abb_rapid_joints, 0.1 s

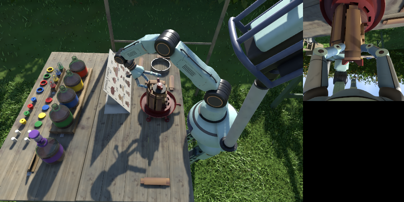R joints 26 45 80 -6 92 108, 358 -215 239, -66 17 -73, -55 -77 33, 98, tips 0 -31 146, 22 15 148, -98 57 127. Torso joints 300. Base. Camera 337 651 1165, 0 -61 -79, -100 -3 3
MoveAbsJ [25.6,44.5,80.4,-5.7,91.8,108.2], vmax, fine, tool0;
g_MoveTo 98.0;
Set_thumb [0.0,-31.2,146.4];
Set_index [22.3,14.9,147.6];
Set_middle [-97.7,56.6,126.8];
Set_torso [299.6];
Set_base [0.0,0.0,0.0];

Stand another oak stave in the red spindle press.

MoveAbsJ [25.6,44.9,80.0,-5.7,91.8,108.2], vmax, fine, tool0;
g_MoveTo 83.3;
Set_thumb [0.0,-23.9,144.4];
Set_index [15.6,6.0,144.5];
Set_middle [-97.5,56.5,127.1];
Set_base [-0.2,0.1,0.0];
